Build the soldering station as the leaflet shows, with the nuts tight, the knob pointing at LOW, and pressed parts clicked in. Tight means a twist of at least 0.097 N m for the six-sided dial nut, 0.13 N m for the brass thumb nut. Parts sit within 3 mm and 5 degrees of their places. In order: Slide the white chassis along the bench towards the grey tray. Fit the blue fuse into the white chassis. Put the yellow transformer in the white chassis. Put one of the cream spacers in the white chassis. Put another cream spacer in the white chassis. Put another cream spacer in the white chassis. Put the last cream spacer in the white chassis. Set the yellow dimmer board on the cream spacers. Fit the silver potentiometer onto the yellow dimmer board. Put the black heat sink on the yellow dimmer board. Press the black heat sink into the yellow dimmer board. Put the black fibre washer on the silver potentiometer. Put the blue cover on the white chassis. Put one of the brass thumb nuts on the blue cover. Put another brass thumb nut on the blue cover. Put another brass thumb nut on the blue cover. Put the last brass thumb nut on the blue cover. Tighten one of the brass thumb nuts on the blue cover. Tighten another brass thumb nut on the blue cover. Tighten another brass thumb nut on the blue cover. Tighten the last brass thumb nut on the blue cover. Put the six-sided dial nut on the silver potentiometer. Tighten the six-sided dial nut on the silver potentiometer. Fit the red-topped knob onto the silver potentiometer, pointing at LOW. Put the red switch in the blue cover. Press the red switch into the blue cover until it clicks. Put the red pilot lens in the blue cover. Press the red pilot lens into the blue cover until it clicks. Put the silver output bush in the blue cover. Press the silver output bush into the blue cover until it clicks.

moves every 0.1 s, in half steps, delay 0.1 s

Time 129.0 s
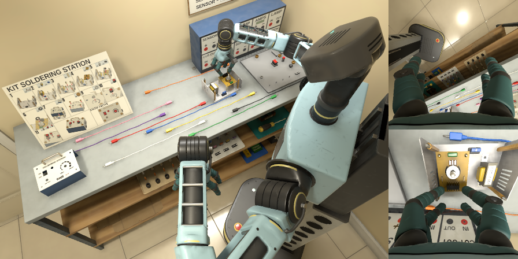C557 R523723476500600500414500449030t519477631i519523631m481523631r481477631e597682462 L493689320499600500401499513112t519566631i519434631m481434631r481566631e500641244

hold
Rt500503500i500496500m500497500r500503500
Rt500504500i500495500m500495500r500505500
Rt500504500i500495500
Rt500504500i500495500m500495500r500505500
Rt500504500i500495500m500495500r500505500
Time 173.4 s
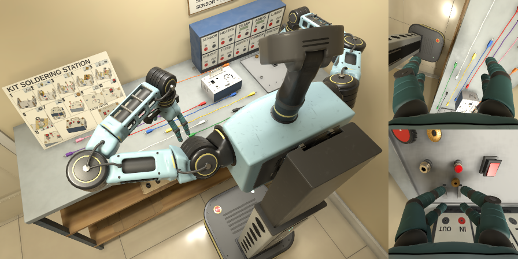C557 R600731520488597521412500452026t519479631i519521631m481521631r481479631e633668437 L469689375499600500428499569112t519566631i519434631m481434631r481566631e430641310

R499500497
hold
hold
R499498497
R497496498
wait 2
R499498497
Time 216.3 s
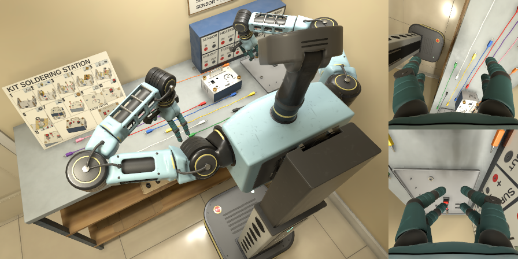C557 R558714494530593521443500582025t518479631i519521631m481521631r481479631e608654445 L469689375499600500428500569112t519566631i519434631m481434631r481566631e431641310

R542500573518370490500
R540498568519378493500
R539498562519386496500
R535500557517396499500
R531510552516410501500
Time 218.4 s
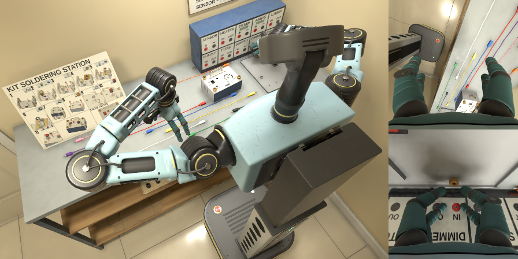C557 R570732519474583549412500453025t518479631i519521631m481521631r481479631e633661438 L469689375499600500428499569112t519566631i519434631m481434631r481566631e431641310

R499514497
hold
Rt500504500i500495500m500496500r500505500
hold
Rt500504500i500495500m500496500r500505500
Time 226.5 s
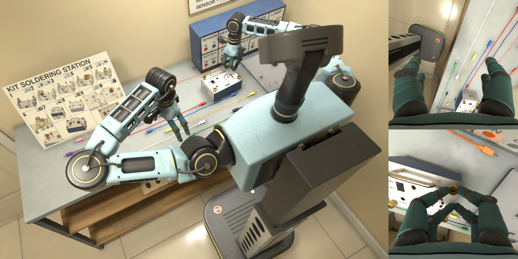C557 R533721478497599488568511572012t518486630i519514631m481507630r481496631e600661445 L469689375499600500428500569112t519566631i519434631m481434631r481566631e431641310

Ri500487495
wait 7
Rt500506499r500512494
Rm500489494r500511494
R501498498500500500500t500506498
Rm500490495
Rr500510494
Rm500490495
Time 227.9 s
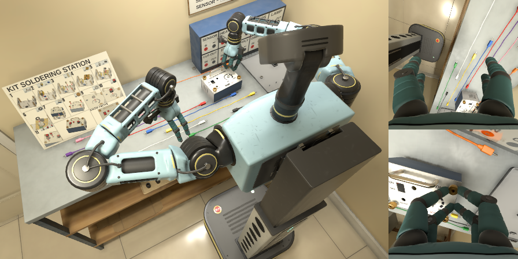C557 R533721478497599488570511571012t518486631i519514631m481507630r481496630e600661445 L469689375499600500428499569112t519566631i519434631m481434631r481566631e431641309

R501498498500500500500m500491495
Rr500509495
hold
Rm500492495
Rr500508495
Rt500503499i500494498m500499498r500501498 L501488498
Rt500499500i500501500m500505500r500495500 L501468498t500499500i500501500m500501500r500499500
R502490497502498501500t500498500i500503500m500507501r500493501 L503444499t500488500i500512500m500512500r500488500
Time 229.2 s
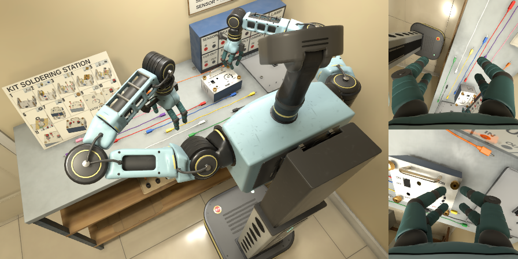C557 R533715478497599489567510574023t518480631i519520631m481520630r481481630e600659445 L470676378500600501427500569083t519549631i519450632m481450632r481550631e432635312

R497488501502444497500 L537490573507496493500t500489500i500511500m500511500r500489500e515444559
R494496501503428495500m500499500 L543496586510496492500t500489500i500511500m500511500r500489500
R493498503503414495500m500499500 L549498596511494490500t500489500i500511500m500511500r500489500
R493498503505400496500r500501500 L554500607514494490500t500488500i500511500m500512500r500488500
R492498502507388497500e475488499 L557500613514494490500t500488500i500512500m500512500r500488500
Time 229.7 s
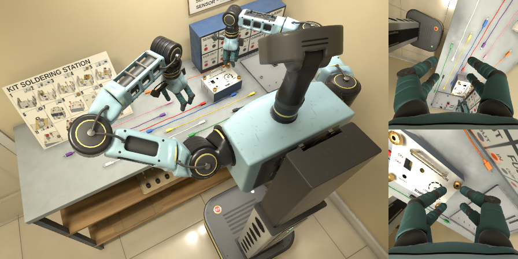C557 R531712479504599490529508595022t518481631i519519631m481521631r481479631e596657445 L478674394505600505425500566050t519532632i519465632m481466632r481535632e435624324

R492498502508378498500 L562500621515494488500t500494499i500512499m500512499r500488499
R491498504508370498500m500499500r500501500 L564500625516492489500t500494499i500506499m500506499r500494499e541470601
R491498504510364499500 L564500627516492489500t500496500i500506500m500506500r500494500e544478600
R492498505511358502500 L564500627516492489500t500495499i500507498m500507498r500493498e547484598
R492498505510356504500 L563500626516492489500t500484494i500526490m500526490r500474490e550494594
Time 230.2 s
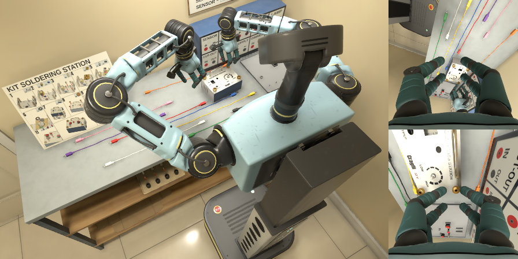C557 R529712480509600502446503584022t518481631i519519631m481520631r481480631e593655445 L490674418511598514422500563026t519520631i519478631m481478631r481522631e442617344

R492498505508356505500 L563500622516494489500t500493498i500511497m500511497r500489497e552502591
R492498505508356505500 L559502617516494489500t500504502i500495502m500495502r500505502
R492498505506360506500 L556514610516494489500
R492500505505364508500 L552532603515494491500
R492498505503370507500e522506499 L544568591514494492500
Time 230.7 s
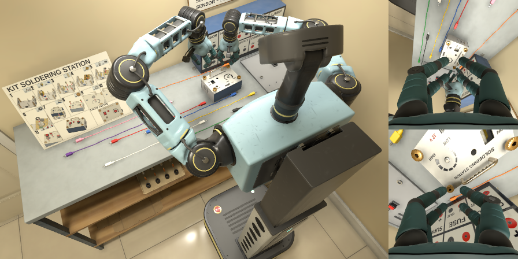C557 R528712482497599511400497502022t518481631i519519631m481520631r481481631e599655445 L502675442518596523420500559019t519518631i519483630m481483630r481517630e452617362

R492498505502378508500e512508500 L537606580511494493500
R492498505500388507500e506508499 L531636564510496495500
R494500506499400506500e496506500 L523656550508496495500
R495500504499414506500 L516656531507498497500
R496500502500428504500 L509644515
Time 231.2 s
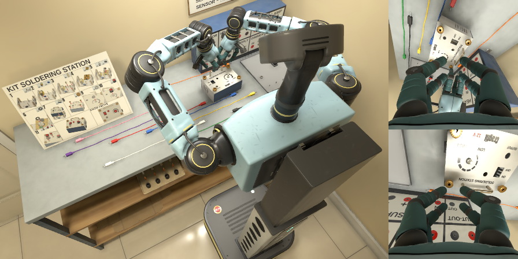C557 R526712483485599504428492431022t518481631i519519631m481520631r481481631e602657445 L509698457521593529418501557023t519519631i519481631m481481631r481519631e459626375

R496504500501446503500 L502622504
R497512498501464503500 L501598498
R499514497 L498572496
R499512497 L498552496
R501506498500496500500 L499536497
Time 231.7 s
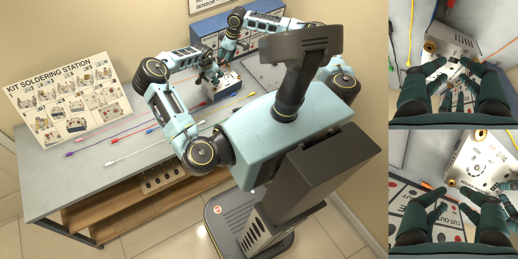C557 R525714484483598499452490413022t518481631i519519631m481520631r481481631e601658445 L510719459521593530418500557023t519519631i519481631m481481631r481519631e461637381

L499526497
L499526497
hold
Li500499501
L499526497t500501501i500499502
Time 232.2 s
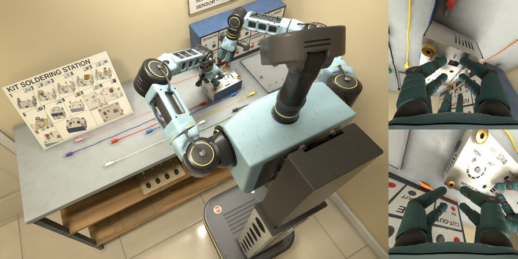C557 R526715483483598498454490412022t518481631i519519631m481520631r481481631e601659445 L510720459520593531417499556022t518519630i519481630m481481631r481519631e462638382

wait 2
Lt501501501
hold
R496500502
Li500500501m500502499r500498499
R494500501 Lt500495499i500508498m500510497r500490497
Lt500490497i500515495m500517494r500483494
Lt500487496i500519493m500518493r500482493
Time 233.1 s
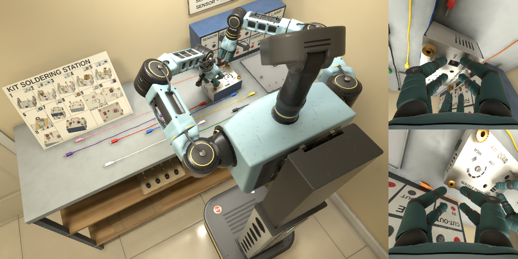C557 R525715483483598498454490412022t518481631i519519631m481520631r481481631e600659445 L510720459520593531417499556022t518519630i519482630m481483630r481517630e462639382

Lt501490498i500512496m500510496r500490496
Lt501496500i500501500m500501500r500499500
Lt501510505i500484506m500487504r500513504
R504506498500502500500 Lt501512506m500487504r500513504
R504516500r500501500 Lt502513506i500485505
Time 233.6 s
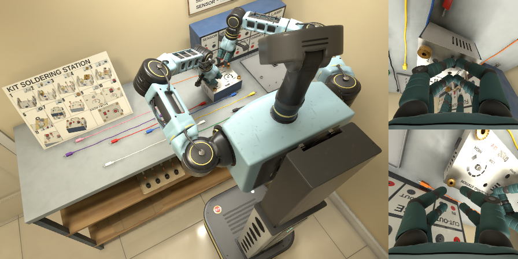C557 R525715484483598498454490412022t518481631i519519631m481520631r481481631e600659445 L509721459520593531418498557002t517512627i519494626m481492628r481508628e462638382

R506528501t500504500i500496500m500496500r500505500 Lt502512505i500486505
R505532503500504500500 Lt502512504i500487504
R503528502t500504500i500496500m500496500r500505500 L498524499t502512504i500486504
Rt500504500i500496500m500496500r500505500 Lt502513504i500486504
Rt500502500i500496500m500496500r500505500 Li500485504
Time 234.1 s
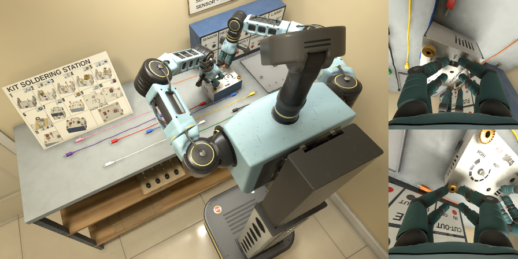C557 R526719483483598499452490413015t518485631i519516631m481516631r481485631e601661445 L510720458520593531418499557015t518516630i519486629m481481631r481519631e462638382

Rt500499500i500501500m500496500r500505500 Lt502514504i500485504
R499504502498514499500i500501500m500496500r500505500 Lt502514504i500485504
R501506506495536497500m500496500r500505500 Lt502515504i500484504
R506504509493570496500m500496500r500505500
R510504511490602494500m500496500e503492499 Lt502516504i500484504
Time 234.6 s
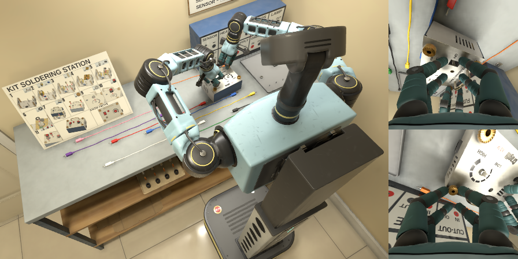C557 R526720484483599499446490417016t518484631i519516631m481511631r481492631e601661445 L510720458520593531418499557018t519517630i519483630m481481631r481519631e462639382

R514504511488626493500m500496500e499488502 Lt501516504i500484504
R517504511485640493500m500495500 Lt501516504
R518504509485646493500t500503499i500495498m500496498r500505498 Lt501516503
R518504504485648490500t500506498i500489496m500492496r500510495 Lt501517503i500484503
R519504500485648490500t500508497i500485495m500488494r500514493
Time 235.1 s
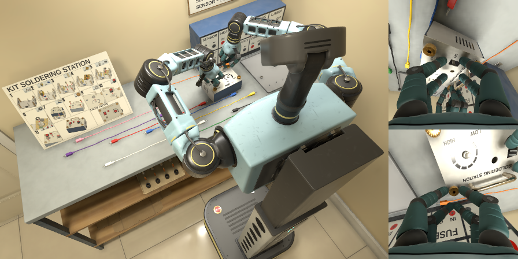C557 R529721485489599503402489483016t518485631i519517631m481507631r481494632e601660445 L510720458520593531417499557021t519518631i519481631m481481631r481519631e462639382

R520504494485648490500i500486495e494496501
R518504490486648492500i500486495m500488494e500496500
R517502487486648492500t500506498e499494502
R515502483486648492500
R512500481485648490500
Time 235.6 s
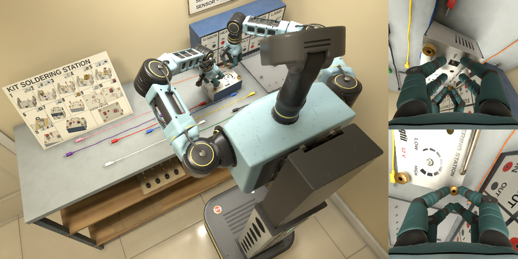C557 R533721484497600500434498575012t518487630i519515631m481507631r481496631e600660445 L510720458520593531417499556024t519520631i519480631m481481631r481519631e462638382

R507500481485648490500 Lt500515503
R504500479484648492500m500489495e503502499
R500500481485634493500t500503499i500494498m500495498r500506497
R499500483487612494500t500500499i500501500m500501500r500499500 Li500485503
R499500490492564495500t500498500i500503500m500502500r500497500 Lt501514503
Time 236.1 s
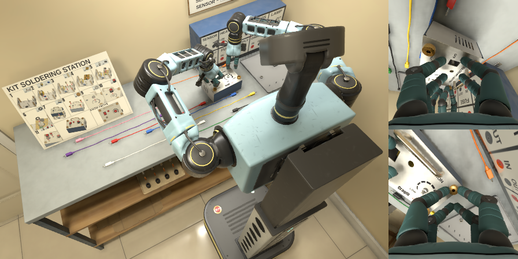C557 R534721480498600492527508596012t518486631i519515631m481507631r481495631e600660445 L510720459520593531417499556025t518521631i519480631m481481631r481519631e462638382

R501500498498508499500t500497500i500505500m500504500r500496500
R502500508503450502500t500495500i500506500m500510500r500488500 Lt501513503
R502502515508404505500t500495500i500502500e497496501 Lt501512503
R500502519512376507500t500499500i500499500r500491500e496494502
R498502522515362507500i500498500e503494499
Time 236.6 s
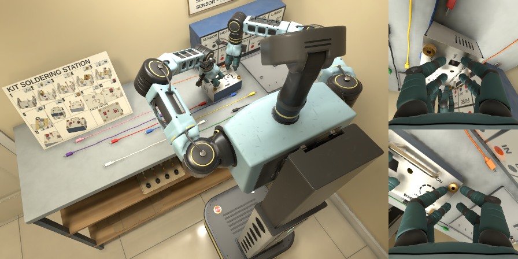C557 R534721480498600491531509595023t518481630i519520631m481515631r481486631e600661445 L510720458520593531417499556026t518521632i519480631m481481631r481519631e462638382

R495502523515356507500e500496500 Lt501511502
R491502522515352507500e501498498
R487500518514352508500e503500499 Li500486503
R483500516514352508500e503500499 Lt501510502
R481496512515352510500e507500500
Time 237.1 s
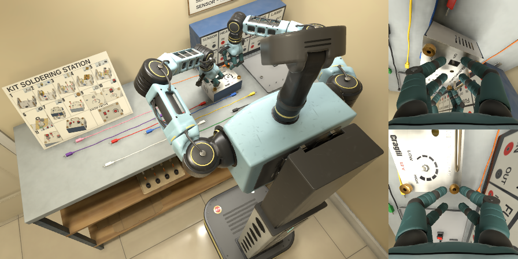C557 R533721484497600499439499579021t518481630i519519631m481518631r481481631e600660445 L510720458520593531417499556026t518521632i519480631m481481631r481519631e462638382

R479490511516352508500e502500501
R478488505516352508500e502500501 Lt501509502
R476490501515352507500i500499500m500499500r500501500 Li500487503
R476498497514352508500t500504501i500495500m500495500r500505500 Li500487503
R479508492514352508500e497506501 Lt501508502i500487504
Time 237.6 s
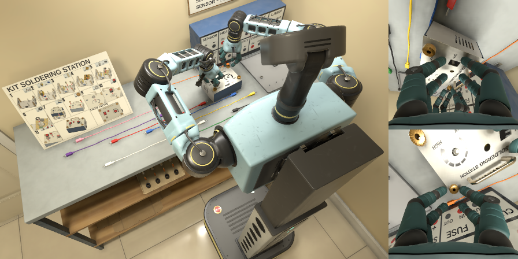C557 R530719486489599503401490489021t518481630i519519631m481518631r481481631e601660445 L510720458520593531418499557026t518521631i519480631m481481631r481519631e462638382

R483512489514366508500t500504500i500495500m500495500r500505500
R487508490512388507500t500506500i500495500m500495500r500505500
R491504492508422505500t500501500i500501500m500495500r500505500 Lt501507502
R495504497505456503500m500495500r500505500
R496504500i500500499m500495500r500505500 Lt501506502
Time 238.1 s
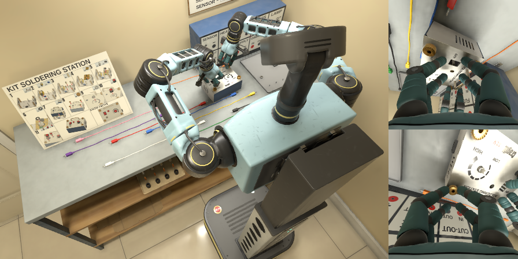C557 R526720484483599499444489418013t519486632i519515632m481511631r481489631e601661445 L510720458521593530418500557025t518522632i519480631m481481631r481519631e462639382

Rm500495500r500505500 Li500487503
Rt500503499i500498499m500498499r500502499 Lt501505501
Rt500506498i500493498m500495497r500505497
Rt500509497i500488496m500490495r500510495
Rt500510496i500487495m500489494r500511494 Lt501504501
Lt501504502
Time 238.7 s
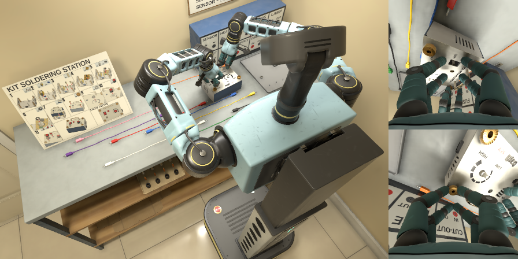C557 R526720483482598499451490413012t519486631i519514631m481506630r481494630e601661445 L510720458521593530418500557025t518521631i519480631m481481631r481519631e462639382

R496502502498512499500
R494506506496534495500 Lt501503502
R496506510494568494500 Li500488503
R502506513490602494500e490494501
R508506514488628493500e496494500 Lt501503501i500489503
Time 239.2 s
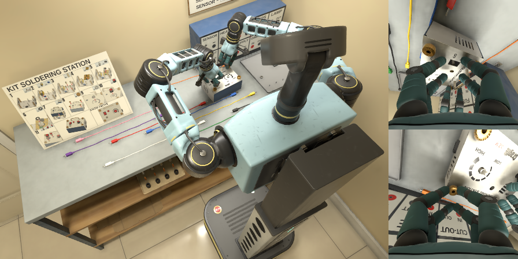C557 R526720484484599499439490422011t519487631i519514630m481506630r481494630e600661445 L510720458520593531418499557025t518521632i519480631m481481631r481519631e462639382

R513506513485642493500e497494501
R515508510486648492500e498498499
R517508506486650492500e494496501 Lt501502501
R518508502486650492500e497494501
R518506497486650492500
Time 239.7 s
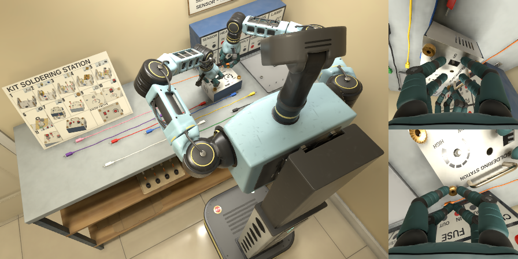C557 R529721485491600502400491502011t519486631i519513630m481506630r481494630e599660445 L510720458521593531418499557025t519521632i519480631m481481631r481519631e462639382

R518506494486650492500 Lt501501501i500490503
R515506491485650490500
R513506487485650490500 Lt501501500
R511504483485650490500e500500500
R507502481485650490500
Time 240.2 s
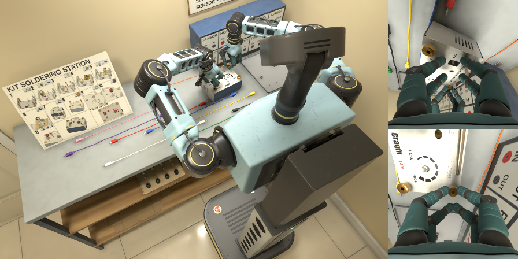C557 R533721483497600498449500586011t519486631i519513630m481506630r481494630e599660445 L510720458521593531418500557025t519520632i519479631m481481631r481519631e462639382

R503502480485650490500
R500502481486636492500t500504499i500495499m500495498r500505498 Li500491502
R498502485488614493500t500499500i500499500m500501500r500499500
R499502490492566495500t500497500i500502500m500502500r500498500 Lt501500501i500492503
R502502497497512498500t500496500i500504500m500504500r500496500
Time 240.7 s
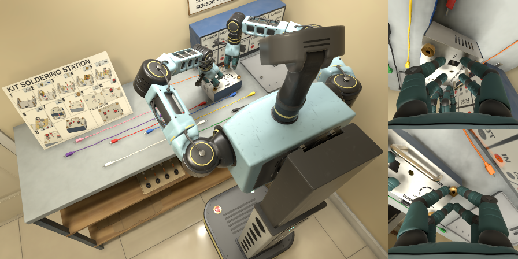C557 R533721480497600491540509591012t519486631i519515631m481506630r481493630e599661445 L510720459521593530418500557026t519520631i519479631m481481631r481519631e461639382

R504500505504454500500t500495500i500505500m500510500r500491500e497492501 Li500493503
R504500512510406504500t500497500i500506500m500510501r500491501
R503502518512376507500t500499500i500504500r500492501 Li500494503
R501504522514360508500i500499500
R497504524514354508500m500502500e497496501
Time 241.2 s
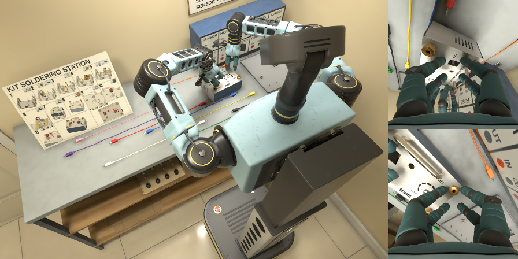C557 R533721481498600493513507599024t519481631i519521631m481516631r481484631e599660445 L510720459521593531418500557025t519520631i519479631m481481631r481519631e462639382

R491502522515352507500
R487500520516352508500m500501500 Lt501499500
R483498516516352508500 Li500494502
R483494513515352510500
R480490509514352508500e500496500 Li500495502
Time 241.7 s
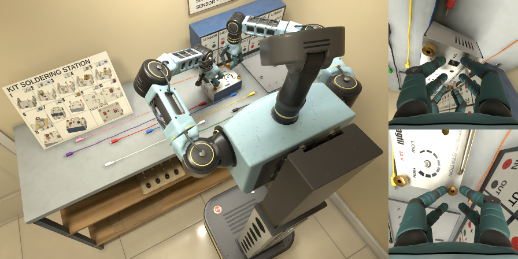C557 R532721485496600501423496564022t519481631i519519631m481518631r481482631e599660445 L510720458521593530418500557025t519520631i519479631m481481631r481519631e462639382

R478488505514354508500e497494501
R478490501515354507500t500501500m500499500r500501500e494496501 Li500496503
R477498495516352508500t500505500i500496500m500495500r500505500e500502500 Lt502498500
R479508492516352508500e497508501
R482510491514366508500t500503500i500496500m500495500r500505500e498512499 Li500496503
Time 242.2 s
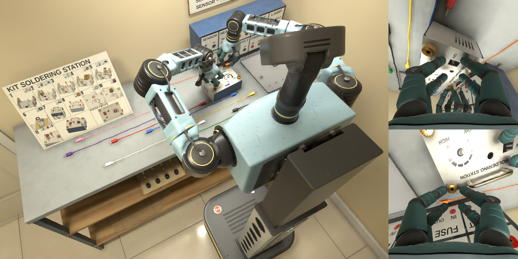C557 R528719486488599502406489469019t519483631i519518631m481517631r481483631e599660445 L510720458521593530418500557025t519520631i519479631m481481631r481519631e462639382

R486508492510388506500t500499500i500496500m500495500r500505500e496508500
R491506492507422504500i500496500m500495500r500505500
R494504494505456503500i500501500m500495500r500505500 Lt500498500i500496502
R498504499502494501500m500495500r500505500
R501504506498528499500m500495500r500505500
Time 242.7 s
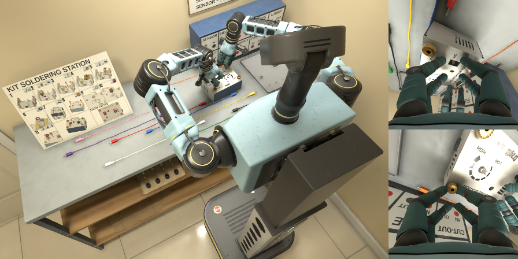C557 R525720484483599499449490414016t519482631i519515631m481510631r481490631e599661445 L510720458521593530418500557025t519520631i519480631m481481631r481519631e461639382

R506504509493566496500t500502500i500499500m500499500r500501500 Li500497502
R511504512490602494500t500505498i500493498m500495497r500505497 Lt500498500
R514504511486628492500t500508497i500488496m500491495r500510495e498494499 Lt500497500
R517504511486640492500t500509497i500487495m500489494r500512494e498494499 Lt500497500i500498502
R519504507485646493500t500508497e496490502 Lt500497501
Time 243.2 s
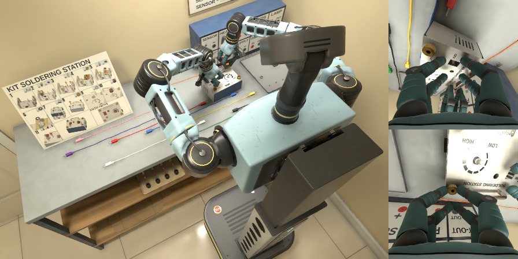C557 R527721485486599501417489446013t519484631i519514631m481506630r481494630e599661445 L510720458521593530418500557025t519520631i519479631m481481631r481519631e462639382

R521504501485648493500m500489495
R521504497485648493500
R519502493485648490500 Li500499502
R516502489485648490500
R514502485485648490500e496496500 Li500500502
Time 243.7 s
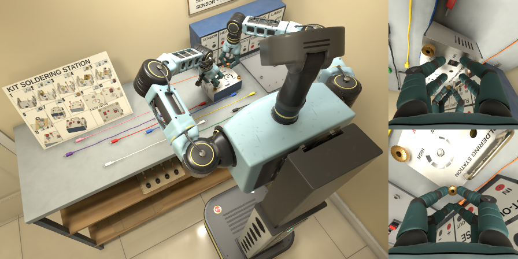C557 R531721486494600502410494542012t518485630i519513630m481506630r481494630e599660445 L510720459521593530417500556024t519519632i519479632m481481631r481519631e462639382

R512502481485648490500 Lt499498500
R508500479485648490500 Li500500501
R502500478485648490500 Li500500501
R498500477485648493500m500490495 Li500501501
R495498478485634493500t500503499i500495498m500495498r500505498e500502500
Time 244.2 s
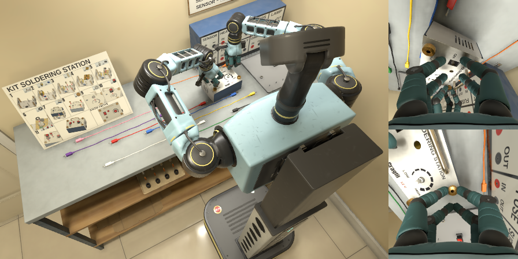C557 R534722482499600495488505599012t518485630i519513630m481506630r481494630e599660445 L510720458521593530417500556024t519519632i519479632m481481631r481519631e462639382

R493500481487612494500t500499500i500501500m500501500r500499500e500498500
R495498490493564496500t500497500i500502500m500502500r500497500e497498501 Lt499498499
R498500499498508499500t500495500i500503500m500504500r500496500e497496501
R503500507505450503500i500503500m500504500r500496500
R503502514508404505500t500501500 Lt500499500i500500501
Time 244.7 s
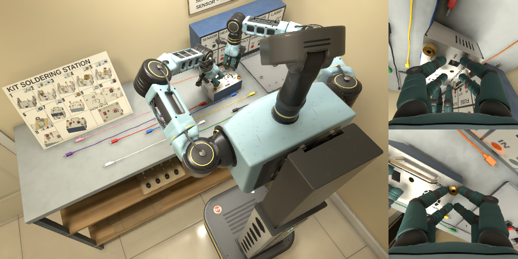C557 R533721479497599490550510586018t518482630i519517631m481508630r481492631e599660445 L510720458521593530417501556022t518519631i519481631m481481631r481519631e462639382

R502502520512376507500t500502500m500503500r500497500
R498502522515360507500t500501500i500499500m500507500r500493500
R493502522515354507500i500499500m500507500r500493500e498496499 Lt501500501i500500502
R492502521515352507500i500500501e501496498 Lt501501501i500500502
R488500519515352507500i500501500e497496501
